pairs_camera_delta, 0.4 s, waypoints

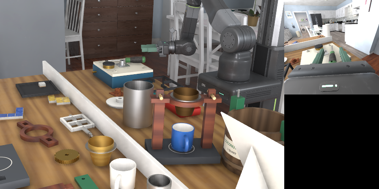R 8 -233 2019, -100 4 -5, -6 -34 94, 51. Base. Camera 1403, 4 -94 -34

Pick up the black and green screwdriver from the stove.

position x=-8 y=+9 z=+2 | base forward=+0 left=+0 turn_left=+0.0
